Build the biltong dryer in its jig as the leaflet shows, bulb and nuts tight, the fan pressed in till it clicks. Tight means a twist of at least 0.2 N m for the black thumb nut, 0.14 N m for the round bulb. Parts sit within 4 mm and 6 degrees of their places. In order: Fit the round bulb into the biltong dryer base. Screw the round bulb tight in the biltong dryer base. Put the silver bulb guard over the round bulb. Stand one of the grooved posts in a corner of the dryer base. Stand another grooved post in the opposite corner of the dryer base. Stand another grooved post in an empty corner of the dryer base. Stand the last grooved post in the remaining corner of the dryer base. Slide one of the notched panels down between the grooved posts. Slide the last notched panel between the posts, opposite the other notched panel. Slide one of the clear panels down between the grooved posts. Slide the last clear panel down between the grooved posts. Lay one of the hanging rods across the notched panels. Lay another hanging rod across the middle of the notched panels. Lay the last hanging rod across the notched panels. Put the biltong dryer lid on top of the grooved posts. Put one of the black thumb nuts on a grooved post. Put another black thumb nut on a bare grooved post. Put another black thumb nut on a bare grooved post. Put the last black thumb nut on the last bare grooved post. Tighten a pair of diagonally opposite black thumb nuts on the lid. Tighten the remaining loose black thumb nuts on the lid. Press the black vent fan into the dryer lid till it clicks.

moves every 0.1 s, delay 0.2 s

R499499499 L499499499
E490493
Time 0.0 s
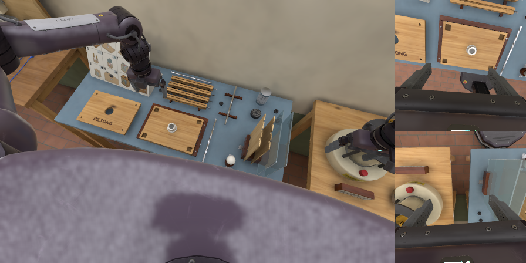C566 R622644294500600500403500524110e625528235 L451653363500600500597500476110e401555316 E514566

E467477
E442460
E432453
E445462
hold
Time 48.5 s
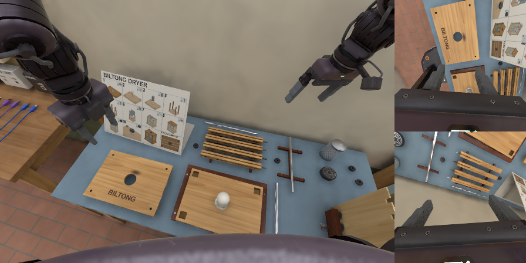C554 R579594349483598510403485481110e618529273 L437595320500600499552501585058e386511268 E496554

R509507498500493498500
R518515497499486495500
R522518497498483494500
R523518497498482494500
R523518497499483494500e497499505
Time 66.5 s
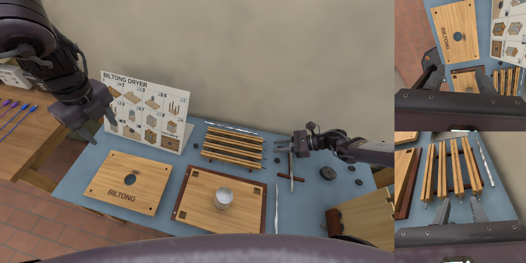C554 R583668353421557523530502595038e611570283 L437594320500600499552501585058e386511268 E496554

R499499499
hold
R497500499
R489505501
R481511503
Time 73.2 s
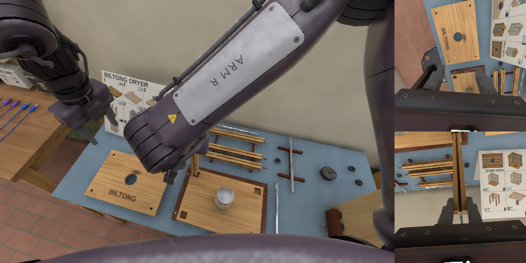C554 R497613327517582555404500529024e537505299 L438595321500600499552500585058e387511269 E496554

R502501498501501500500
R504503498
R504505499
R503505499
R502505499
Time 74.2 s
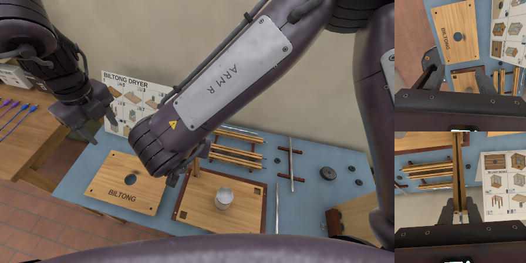C554 R497617326517582555405500530024e534507300 L437595320500600499552501585058e387511269 E496554

hold
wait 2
R502499499
R503500499
hold
hold
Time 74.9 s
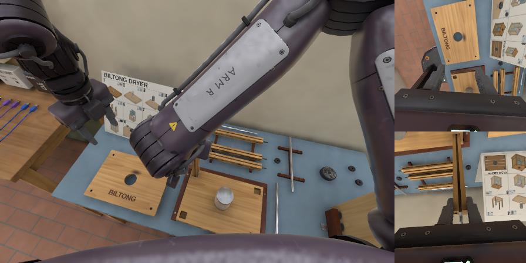C554 R498619327517582555405500530024e534508300 L438595320500600499552500585058e387511269 E496554

hold
R501503498
R501507498
R502507499500500499500
R502506499
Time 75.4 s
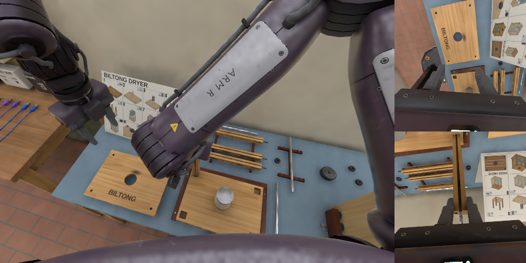C554 R498620326516582555405499530024e534508300 L438595320500600500552501585058e387511269 E496554

hold
hold
hold
hold
R502502499500500499512
hold
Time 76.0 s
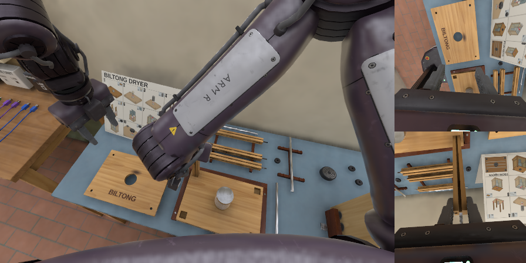C554 R498621327517582555404499530024e533510301 L438595321500600500552500585058e387511269 E496554

hold
R502502500
R501499500500500500500
hold
hold
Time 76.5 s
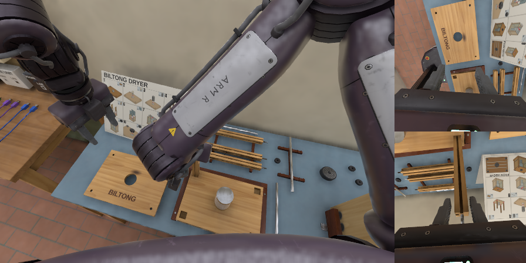C554 R498622327517582555404500530036e532510301 L438595321500600499552501585058e387511269 E496554

hold
hold
hold
R499489492
R497478485
R497472486499502502500
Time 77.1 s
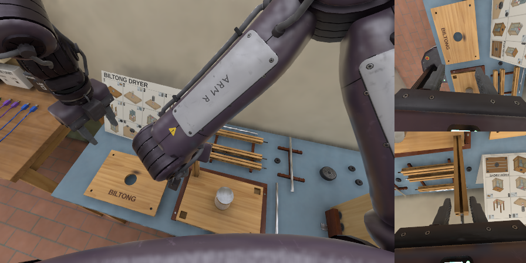C554 R498622326517582555404500530036e533509300 L438595320500600499552501585058e387511269 E496554

R499473495498505504500e516482491
R505484516496509507500e525488497
R511495534494512509500
R517500541494513511500
R522501539494513511503
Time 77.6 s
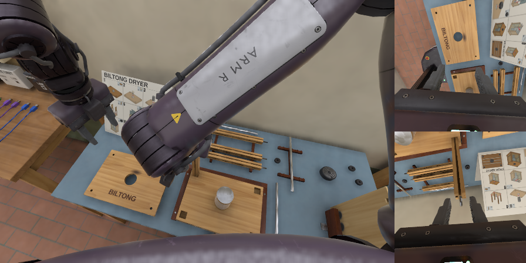C554 R498610328516585550408494539036e544502299 L438594321500600500552500585058e387511269 E496554

R527500534494513511500
R530499529495514511500
R533499527495514511500
R536500527494513511500
R538501527494513511500
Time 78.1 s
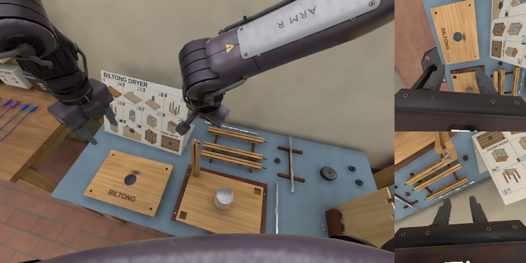C554 R511610347509593537424482563037e568507301 L437595320500600500552500585058e386511268 E496554

R538500526494514511500
R537500525494514511500e535521497
R536501524495513511500e531522497
R535506521495513511500e524520497
R532511518494514511500e519520499
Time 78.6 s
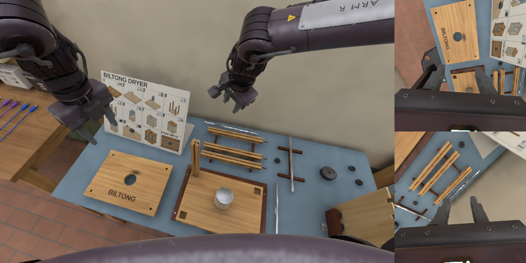C554 R531611361496597525447477582039e588516298 L437595320500600499552501585058e386511268 E496554

R529518514494514510500e518527501
R526524510495513510500e517530501
R523531505494513511500
R520535502494514511500
R518540499495514511500
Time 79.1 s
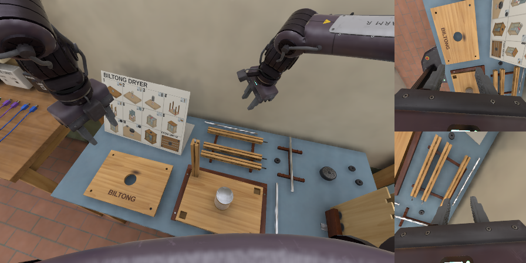C554 R547621370481597517475479594039e599530297 L437595320500600499552501585058e386511268 E496554

R517541498495513511500
R517542497494513511500
R517542498494514510500
R517542498495514510500
R516540498495513511500
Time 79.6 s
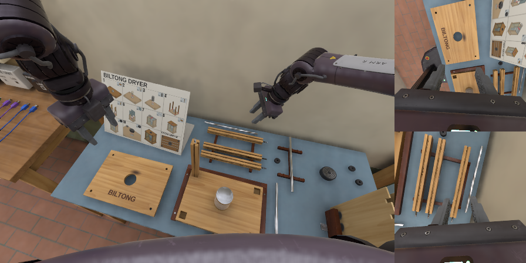C554 R556641370467593513501487599039e603542296 L437595320500600500552501585058e386511268 E496554

R515537498495512510500
R513531499496510508500
R507517499498506505500
R502504499
hold
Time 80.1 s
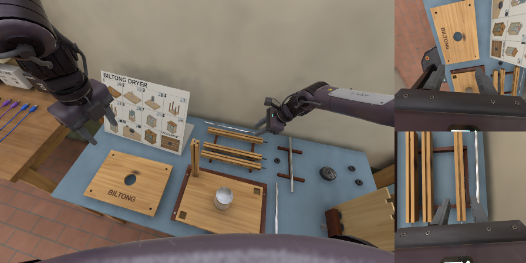C554 R566664369452587513527500596039e603559295 L437595320500600500552501585058e386511268 E496554

R499499498
R498501499
R493509501
R487517502
R485520501500500499500
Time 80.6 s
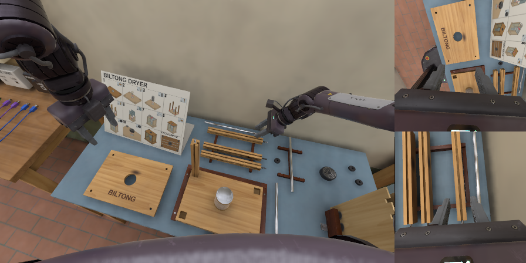C554 R565665370452586514528500596039e603560296 L437595320500600500552501585058e386511268 E496554

R487518502
R490516502
R491515501
R491515501
R492514501
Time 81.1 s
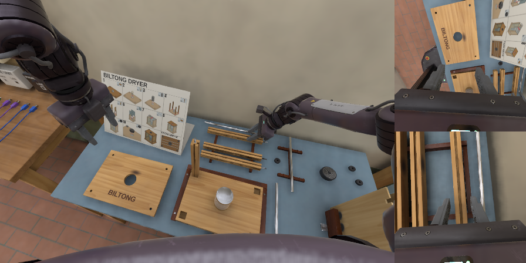C554 R559675371452587514527500596039e597566299 L437595320500600499552501585058e386511268 E496554

R495508500
hold
hold
R500499498501500500461
R500499499
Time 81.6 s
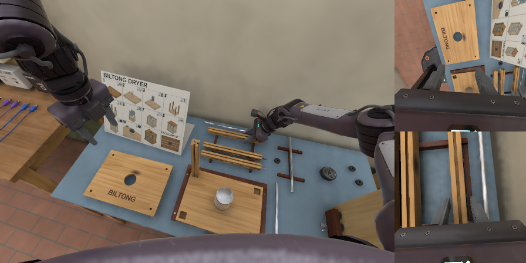C554 R556680372452587514527500596039e593570301 L437595320500600499552501585058e386511268 E496554

R500499499
hold
hold
hold
hold
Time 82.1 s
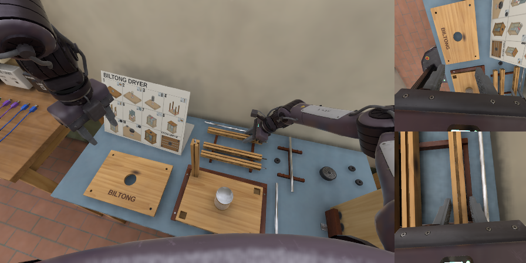C554 R556680372452587514527499596024e593570300 L437595320500600499552501585058e386511268 E496554

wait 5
R499499499
hold
hold
hold
R499487498
R499476498
R500469498498502499500
R500468495496503498500
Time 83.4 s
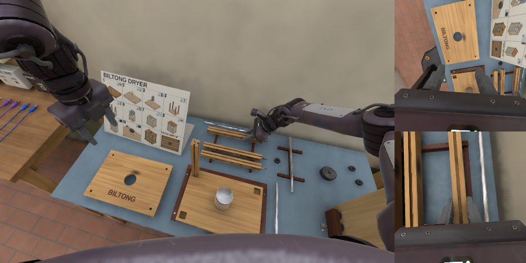C554 R556677372453587515528499596023e594569300 L437595320500600499552501585058e386511268 E496554

R500464491492506496500
R500462486488509494500
R500460485487510493500
R499460485487511493500
R499460484487511493500
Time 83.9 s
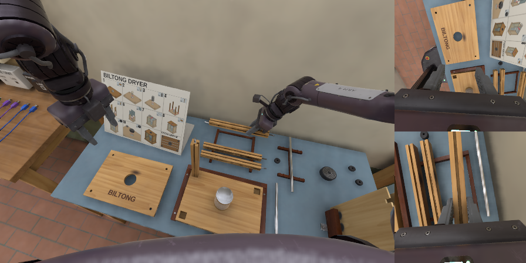C554 R556656367462592506540511591023e601554298 L437595320500600499552501585058e386511268 E496554

R499459484487511493500
R499460484486510493500
R499462482486510493500e487479508
R498466479486511493500e489480506
R498470476487511493500e489482505
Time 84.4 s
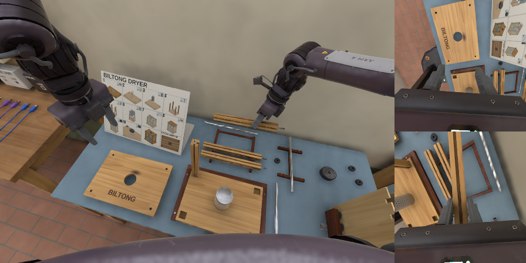C554 R556635358474596489560525576023e599542299 L437595320500600499552501585058e386511268 E496554

R498475472487511493500e489480504
R497480468486511493500e489479503
R497486464486511493500e492484501
R496490461487510493500e496488499
R496494457487510493500e497488498
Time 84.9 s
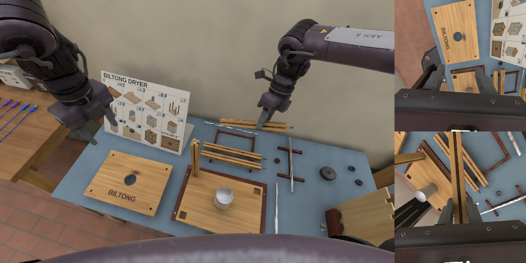C554 R554623343482594470578532554023e596531299 L437595320500600499552501585058e386511268 E496554

R496497455487511493500e499492498
R496499455487511493500e501497498
R496498455487510493500e501497498
R495498455487510494500e504500497
R495498455487511494500e506505497
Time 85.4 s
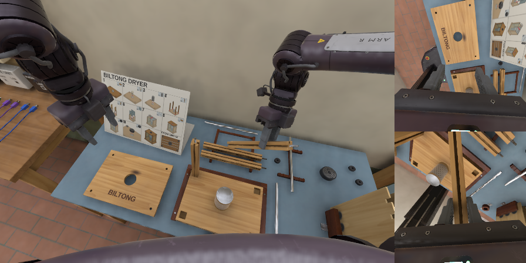C554 R552621322486587452590531531023e597527297 L437594320500600499552501585058e386511268 E496554

R495498455487511493500e506505497
R495498456487510493500e504502497
R495498456487510493500e505504497
R495499456487511493500e509508495
R494501457487511493500
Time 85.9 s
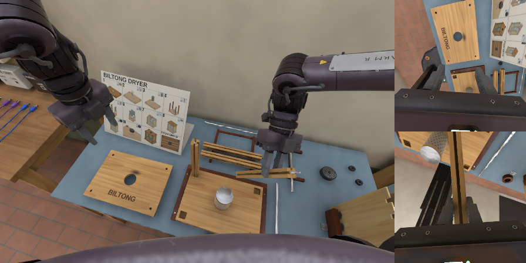C554 R549621295485573433597522503023e602529293 L437595320500600499552501585058e386511268 E496554

R495505458487511493500
R495509460487511494500
R495513462487510494500
R495516466488509494500
R495515471490508494500
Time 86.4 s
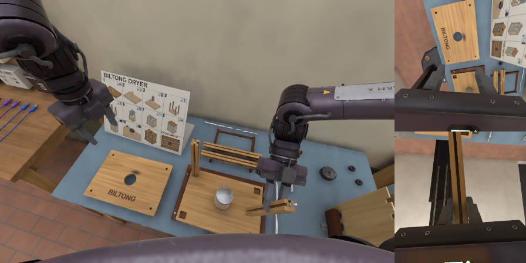C554 R546625273478557421597507479023e608539290 L437595320500600500552501585058e386511269 E496554

R497509483495505497500
R499502494499502499500
hold
R500499500500500500500
R501500500
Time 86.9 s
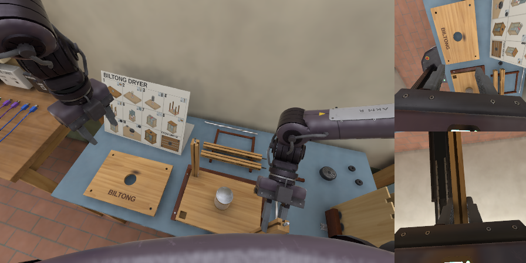C554 R544629266475550417596500471023e610544290 L437595321500600500552501585058e386511269 E496554

R502501499
R502503499499500500500
R502504499
R501504499
R500505500
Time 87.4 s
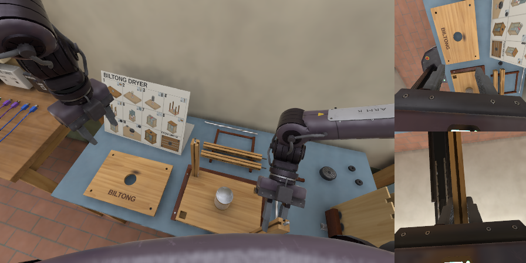C554 R545630266475550417596499470023e609544290 L437595321500600499552501585058e386511269 E496554

R500506500
R500506499
R500505498
R500503499
hold
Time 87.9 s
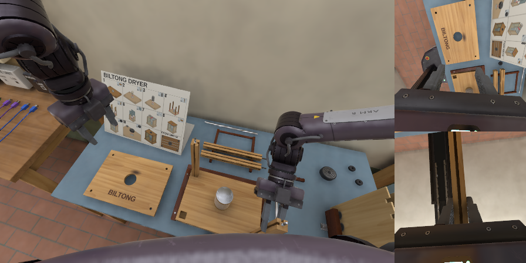C554 R545634266475549417596500471023e608546291 L437595320500600499552501585058e386511269 E496554

hold
R500503499
R500507499
R500508499
R500506498e498508501
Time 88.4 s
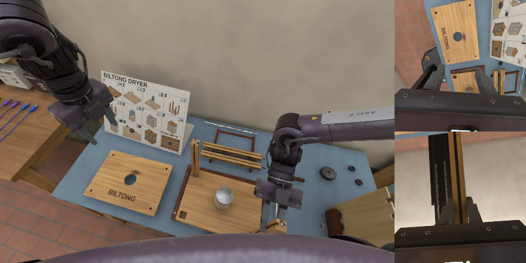C554 R545635266475550417596500471023e608546292 L437595320500600500552501585058e386511269 E496554

R500503498e500507500
hold
hold
R500502499
R500502499500500500512
hold
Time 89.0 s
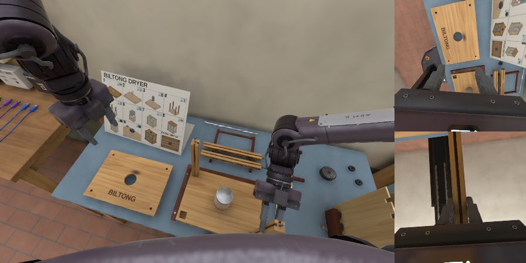C554 R545637266475549417596499471023e608549292 L437595321500600499552501585058e386511269 E496554

hold
hold
hold
hold
hold
hold
